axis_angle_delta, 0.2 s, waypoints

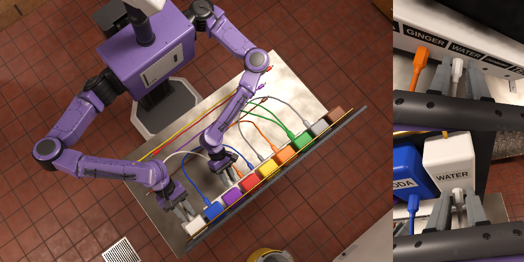R 620 -280 277, 83 -1 -56, -2 -100 0, 26. L 633 -77 111, 81 -19 -55, -4 -96 27, 26. Base. Camera 594 -210 1345, -17 13 -98, 64 77 -1

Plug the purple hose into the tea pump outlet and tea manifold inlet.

right position: -1.2 0.2 0.9; rotation: -0.06 0.82 -0.57 0.9
left position: -1.1 0.1 0.8; rotation: 0.64 0.77 0.00 0.5
base: 0.0 0.0 0.0
